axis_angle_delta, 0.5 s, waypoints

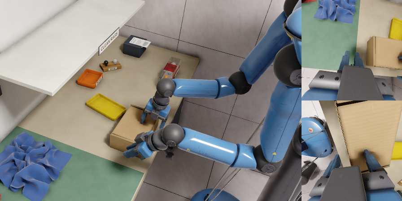R 491 35 84, 15 0 -99, 99 2 15, 76. L 498 269 141, 67 -1 -74, -2 -100 0, 19. Base. Camera 217 1036 1085, 22 -74 -64, -93 -36 11

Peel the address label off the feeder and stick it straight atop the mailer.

right position: -0.1 0.0 4.3; rotation: -0.13 0.99 0.03 0.4; gripper: 7.7
left position: 0.1 0.0 0.0; rotation: 0.27 -0.69 0.67 0.8
base: 0.0 0.1 0.0
